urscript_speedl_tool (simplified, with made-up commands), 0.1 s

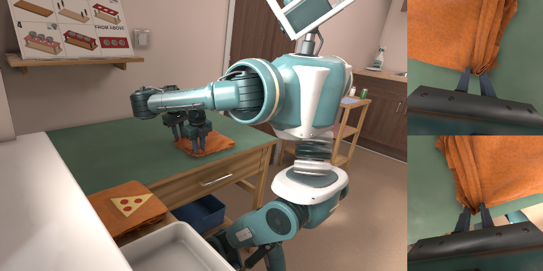R 14 480 981, 11 98 15, 77 -18 61, 22. L -77 482 1104, 20 98 10, -77 22 -60, 22. Base. Camera 516, 3 39 92, 100 -7 0

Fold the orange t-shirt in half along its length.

right: speedl(in_tool([0.001, -0.025, -0.004, 0.18, -0.03, 0.01]), a=5)
right: rq_move(203)
left: speedl(in_tool([0.000, 0.024, -0.010, -0.25, -0.03, 0.00]), a=5)
left: rq_move(203)
set_base([0.000, 0.000, 0.00])
